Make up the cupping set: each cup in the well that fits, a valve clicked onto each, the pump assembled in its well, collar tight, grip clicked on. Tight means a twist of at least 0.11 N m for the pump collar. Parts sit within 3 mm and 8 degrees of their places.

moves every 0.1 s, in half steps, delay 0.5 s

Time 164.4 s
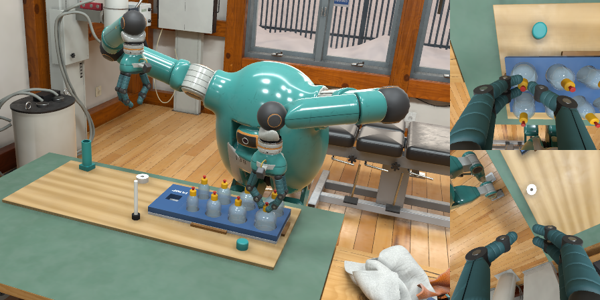C521 R442612628501600500429501429025t500479645i512520647m488520647e414584690 L541649538503600501408503539007t500512645i512488646m488488646e612582551

L502528500
L502524500t500478488i500518492m500519492
L502512498t500477488i500519492
L502498498
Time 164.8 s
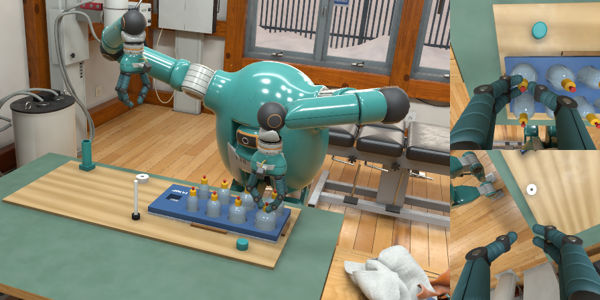C521 R442612628501600500429501429025t500479645i512520647m488520647e414584690 L541649538503600500408503539005t500511644i512489646m488488646e612583551

L502488498
L500480500t500477487i500519491
L500482502
Lt500479488i500519491
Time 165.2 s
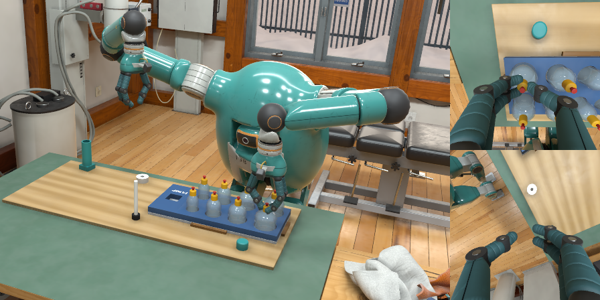C521 R442612628501600500429501429025t500479645i512520647m488520647e414584690 L541650538503600500408503539005t500511644i512489645m488488645e612583551

hold
hold
L498510500t500480489i500518492m500518492e498498500
L498518500e500500500
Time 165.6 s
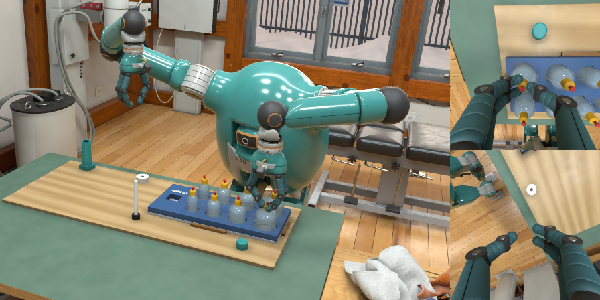C521 R442612628501600500429501429025t500479645i512520647m488520647e413584690 L541648538503600501408503539004t500510644i512489646m488488646e612582551

L500514500
hold
hold
Rt500496500i500504500m500504500 Lt500485492i500513494m500514494
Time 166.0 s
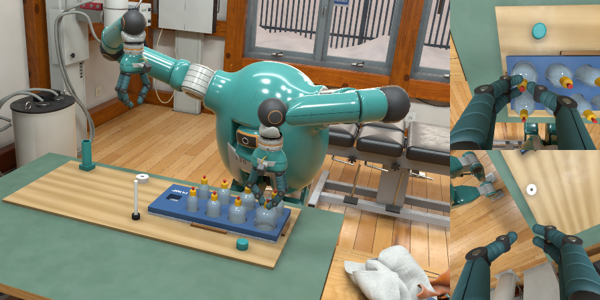C521 R442612628501600500429501429025t500479645i512520647m488520647e413584690 L541647538503600501408503539005t500510644i512489646m488488646e612582551

Rt500493500i500507500m500507500 Lt500495498i500505498m500505498
Lt500501500i500499500m500499500
Lt500502500i500498500m500498500
Lt500502500i500497500m500497500
Lt500503500i500496500m500496500
Lt500507500i500493500m500494500
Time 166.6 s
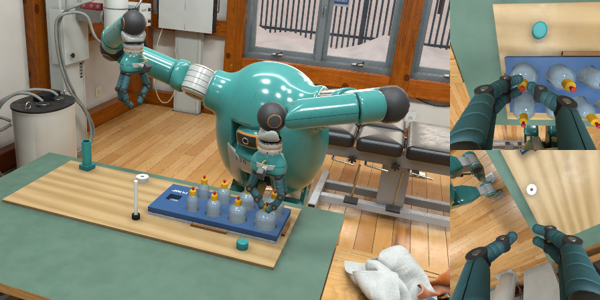C521 R442612628501600500429501429028t500477645i512522647m488522647e414584690 L541649538503600501408503539005t500511644i512489646m488488646e612582551

Li500492500m500494500
Lt500504501i500496500m500496500
Lt500502501m500499500
R498500500500498500500 L500498500
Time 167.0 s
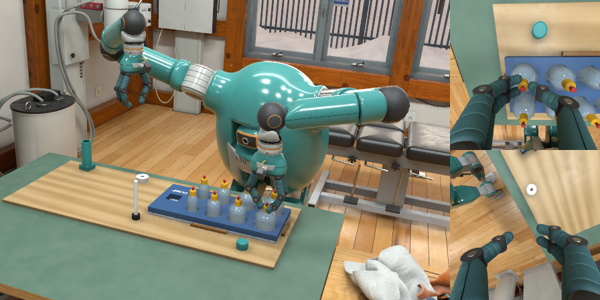C521 R442612628501600500429501429038t500472645i512527647m488527647e414584690 L541649538503600501408503539011t500514644i512486646m488486646e612582551

R492506499500490500500 L504484501
R484514499500480500500 L515466506
R473520498500472500500 L539454516
R467524497500466500500 L561450527
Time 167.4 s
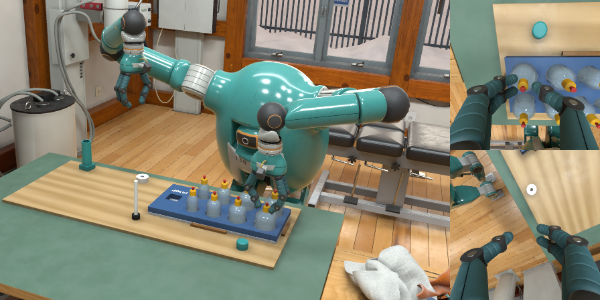C521 R442612628501600500429501429038t500472645i512527647m488527647e414584690 L541649538503600501408503539023t500520645i512480646m488480646e612582551

R467526497500462500500 L574448533500500502500
R467526497500462502500 L581448536
R465526497500462502500 L583450535
R465526497500462500500 L581450536
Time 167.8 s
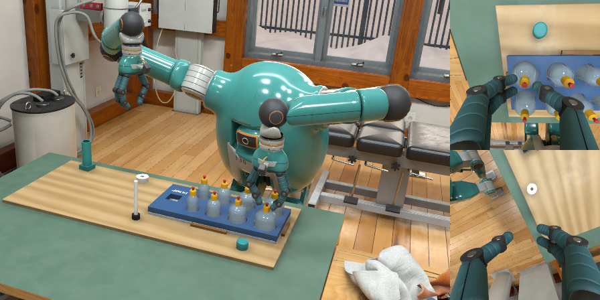C521 R440614628501600500437501422038t500472645i512527647m488527647e414585692 L543644539503600501408503539024t500521645i512480646m488480646e616580553

R465528497500462500500 L581450536500500500500
R467528497498462500500 L583452535
R467526497498462500500 L583452535
R467526497500462500500 L583452535
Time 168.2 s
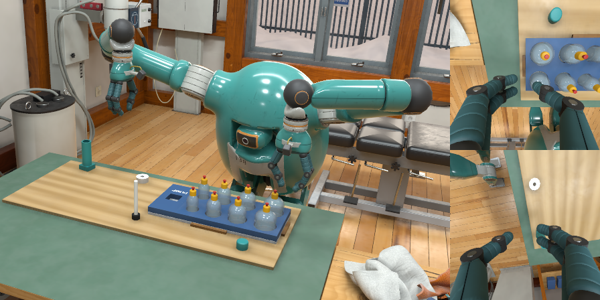C521 R432619627501600500461501408038t500472645i512527647m488527647e414587695 L560633546502600500408501539024t500521645i512480646m488480646e634577561

R465526497500462502500 L582454533500500500500
R465526496500462502500 L578460532
R465526497500462500500 L561474527
R467526497500462500500 L541488518
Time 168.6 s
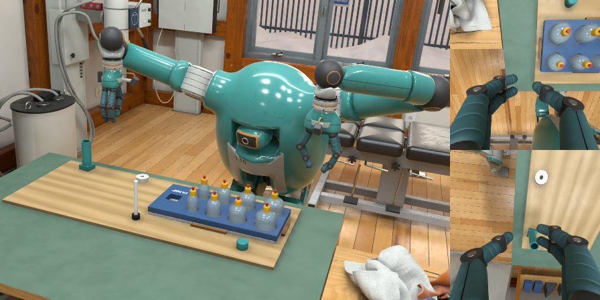C521 R426625627501600500485500401038t500472645i512527647m488527647e414588697 L575624553501600500408501539024t500521645i512480646m488480646e646578570

R465528497500462502500 L519494507
R467528495500462500500 L506498501
R467526497500464500500 L500500500
R469524497498464500500
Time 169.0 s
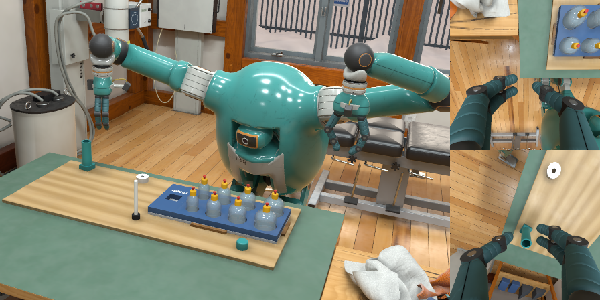C521 R417631626501600500517500402038t500472645i512527647m488527647e415589699 L595613561500600499408500539024t500521645i512480646m488480646e661583584

R475520498498472500500
R482512499500480502500
R492506499
R498502500500498500500
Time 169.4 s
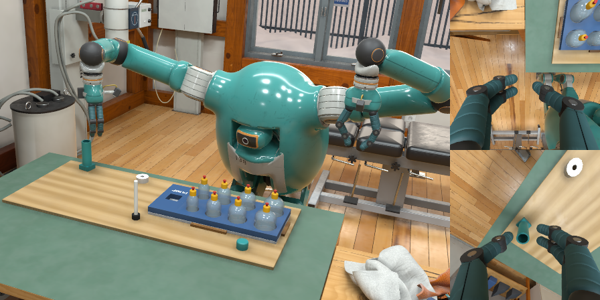C521 R410637625501600500544499410038t500472645i512527647m488527647e415589699 L599612562501600500408501539024t500521645i512480646m488480646e662583586

hold
R500500500
R500504500
R500522500
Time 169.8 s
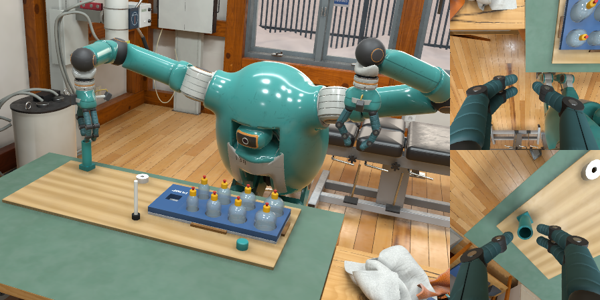C521 R405640625501600500560499420038t500472645i512527647m488527647e415589698 L599612562501600500408501539024t500521645i512480646m488480646e662583586

R500540500
R500542500500498500500
R500534500
R500520500
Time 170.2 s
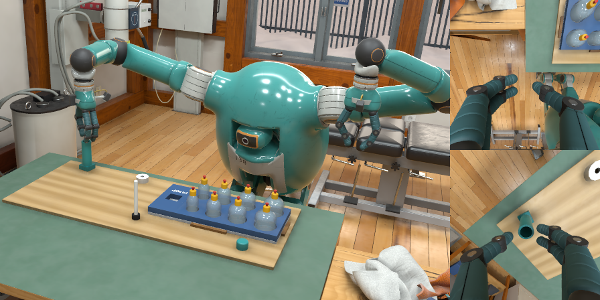C521 R405641625501600500561499420038t500472645i512527647m488527647e415589698 L599612562501600500408501539024t500521645i512480646m488480646e662583586

hold
hold
hold
Rt500508500i500491500m500491500
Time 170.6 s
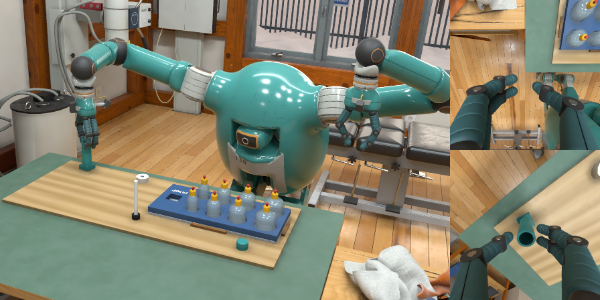C521 R405648625501600500561499421038t500472645i512527647m488527647e415589699 L599612562501600500408501539024t500521645i512480646m488480646e662583586

Rt500512500i500488500m500488500
Rt500501500i500498500m500499500
Rt500505499i500495499m500496499
Rt500508497i500494498m500493498
Rt500513496i500490497m500490497
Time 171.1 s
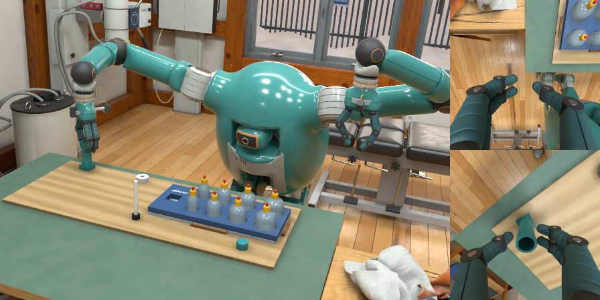C521 R405650625501600500561499421036t500473645i512526647m488526647e415589699 L599612562501600500408501539024t500521645i512480646m488480646e662583586

hold
Rm500491497
R509494492
R527484479
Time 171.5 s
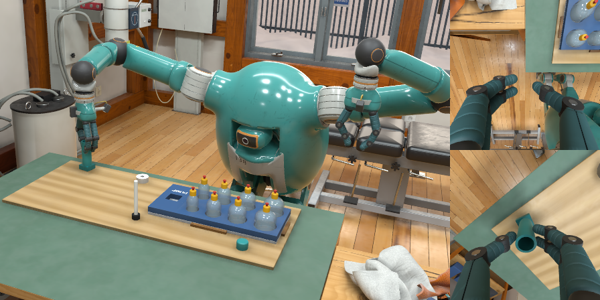C521 R405650625501600500561499421023t500479645i512519647m488520647e415589699 L599612562501600500408501539024t500521645i512480646m488480646e662583586

R551480463498496500500
R571480450
R582482440500496498500
R587484437500494498500
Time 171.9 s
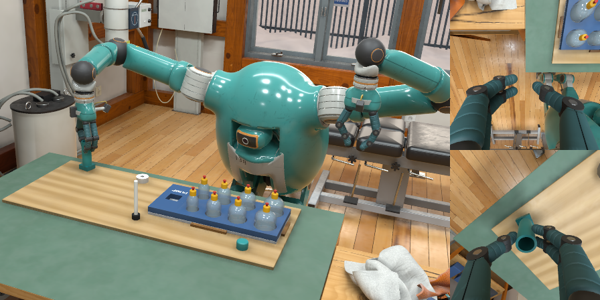C521 R406650624501600500561499421021t500480645i512518646m488519646e415589698 L599612562501600500408501539024t500521645i512480646m488480646e662583586

R587486439500494498500e494480424
R587488439498494498500e499478419
R585488438498494498500e505476416
R587490437500494498500e510474411
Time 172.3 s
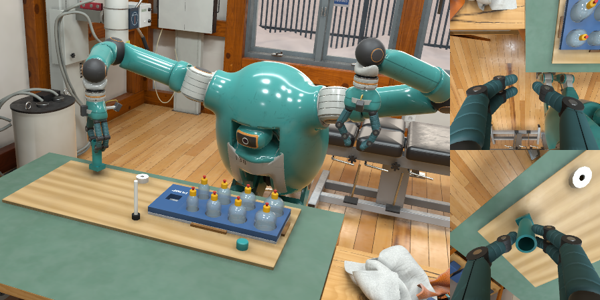C521 R420645614501600499563499422021t500480645i512518646m488519646e412587689 L599612562501600500408501539024t500521645i512480646m488480646e662583586

R587490437500496498500
R587492439498496498500
R587494439498494498500
R587494439498494498500
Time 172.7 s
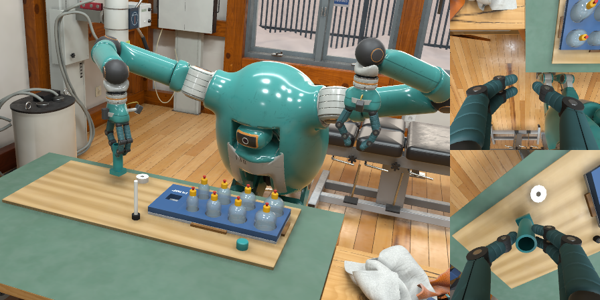C521 R439643601502600499567498425021t500480645i512518646m488519646e412582671 L599612562501600500408501539024t500521645i512480646m488480646e662583586

R587494437500494498500e542482410
R586496440500494498500e549484413
R573502450498496500500e543492428
R551510463498498500500e531500451
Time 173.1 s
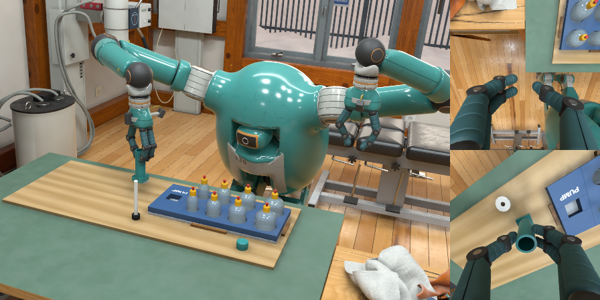C521 R455641589502600499569498428021t500480645i512518646m488519646e415579656 L599612562501600500408501539024t500521645i512480646m488480646e662583586

R529510479498498498500e518502473
hold
hold
hold
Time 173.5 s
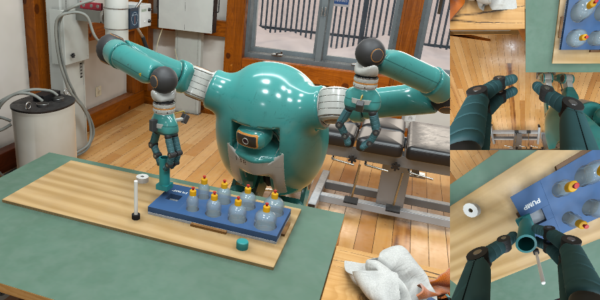C521 R475640575503600499572497431021t500480645i512518646m488519646e426575632 L599612562501600500408501539024t500521645i512480646m488480646e662583586

hold
R500506498502492502500
R500512498505488503500
R500518500503492504500
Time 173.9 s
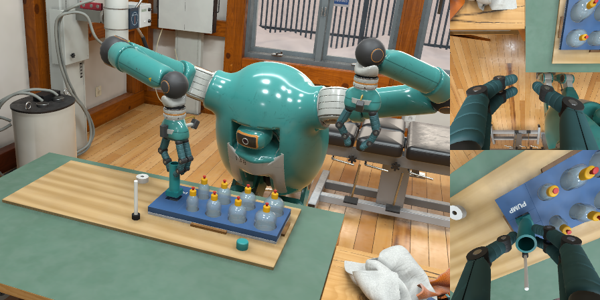C521 R479642572503600498573496431021t500480645i512518646m488519646e428575628 L599612562501600500408501539024t500521645i512480646m488480646e662583586

R500522500500496502500
R500524500
R500522500
R500512500
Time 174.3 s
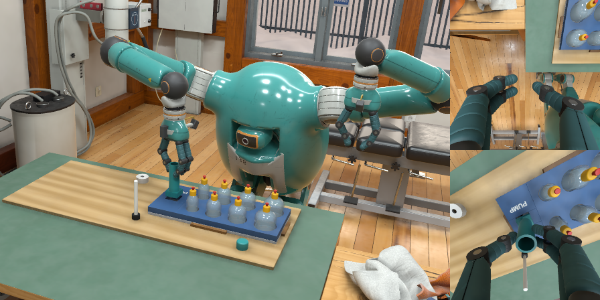C521 R479643572503600499575497434021t500480645i512518646m488519646e428576628 L599612562501600500408501539024t500521645i512480646m488480646e662583586

R500504500
hold
hold
Rt500505499i500496499m500496499
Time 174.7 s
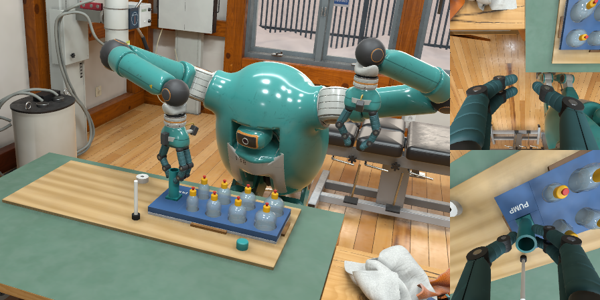C521 R479648572502600500577499436021t500480645i512518646m488519646e428578626 L599612562501600500408501539024t500521645i512480646m488480646e662583586

Rt500499500i500500501m500499500
Rt500498500i500502500m500502500
Rt500497500i500503500m500503500
Rt500497500i500504500m500504500
Rt500494500i500507500m500506500
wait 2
Rm500502500
hold
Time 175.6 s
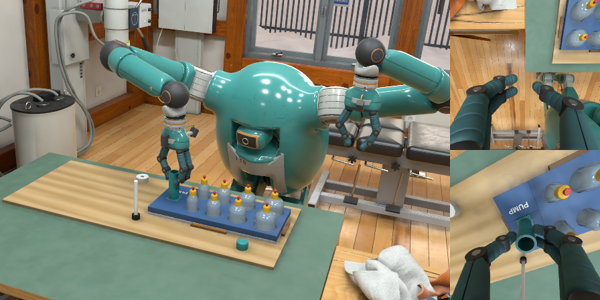C521 R479648572502600500577499436025t500478645i512520647m488521647e428578626 L599612562501600500408501539024t500521645i512480646m488480646e662583586

R498488498500498500500
R495468495500496500500
R490454487500488500500
R482454479500478500500
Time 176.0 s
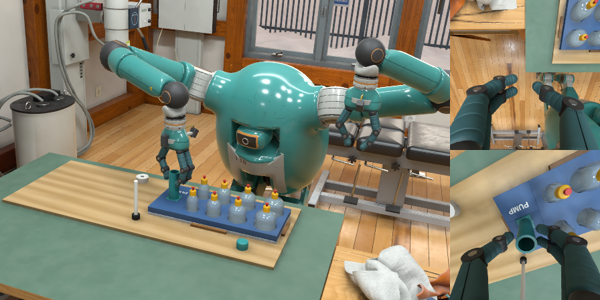C521 R479648572502600500577499436037t500472645i512527647m488526647e428578626 L599612562501600500408501539024t500521645i512480646m488480646e662583586

R473464470500472500500e506492497
R470476466500468500500e507496493
R468486465500466500500
R468492465500466500500
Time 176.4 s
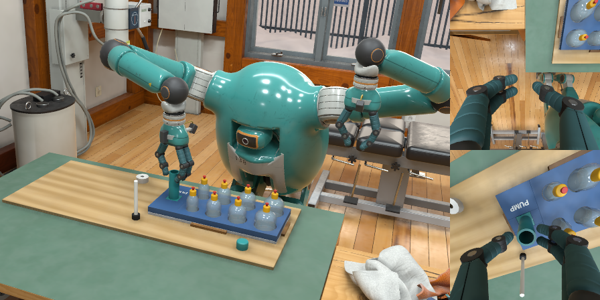C521 R478642570502600500580499440038t500472645i512527647m488527647e429577626 L599612562501600500408501539024t500521645i512480646m488480646e662583586

R468496465500468502500
R468500465500468502500
R468500465500466500500
R468500465498466500500
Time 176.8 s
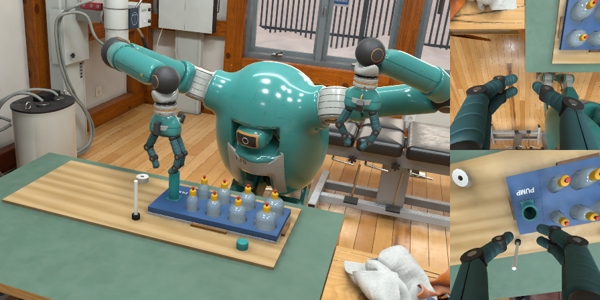C521 R473637564502600500590498457038t500472645i512527647m488527647e429576626 L599612562501600500408501539024t500521645i512480646m488480646e662583586

R468502467498466502500
R470502466500466502500
R475502472500472500500e512504486
R480504479500480500500
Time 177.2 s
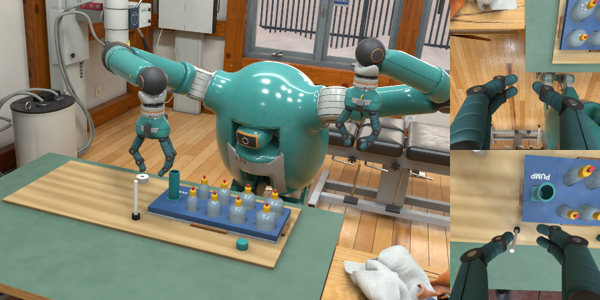C521 R465636555502600501599498484038t500472645i512527647m488527647e431579622 L599612562501600500408501539024t500521645i512480646m488480646e662583586

R490502487498488500500
R497502496
hold
hold
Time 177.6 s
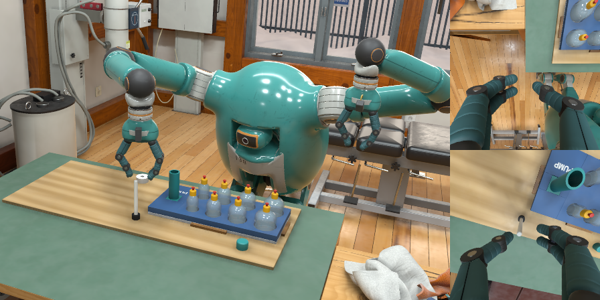C521 R458636548502600501600498508038t500472645i512527647m488527647e433582618 L599612562501600500408501539024t500521645i512480646m488480646e662583586

hold
R498516498t500501500i500499500m500499500
R498530498t500509498i500492498m500493498
R500532500t500503500i500496500m500497500
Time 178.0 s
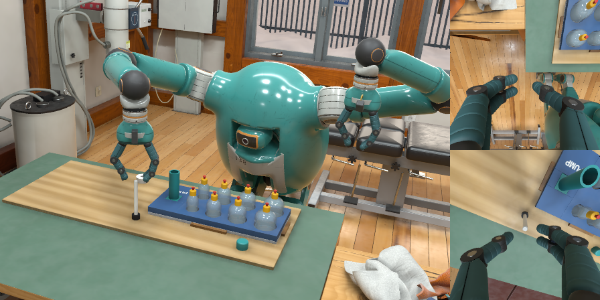C521 R457637547502600500599498513038t500472645i512527647m488527647e433582618 L599612562501600500408501539024t500521645i512480646m488480646e662583586

R502524500t500508498i500493499m500494499
Rt500517494i500486496m500486496
R500504500t500503500i500497500m500498500
Rt500494502i500504501m500503501
Rt500489504
